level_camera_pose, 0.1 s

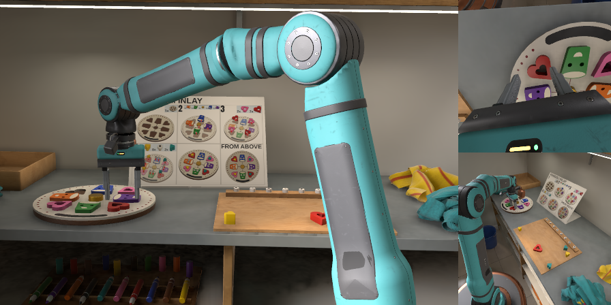R -259 347 1230, 0 100 0, -99 0 -15, 60. Camera 404, 0 19 98, 100 -2 0
R435587557500600500401500485060

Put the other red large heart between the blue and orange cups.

R451585556500600500402500482060
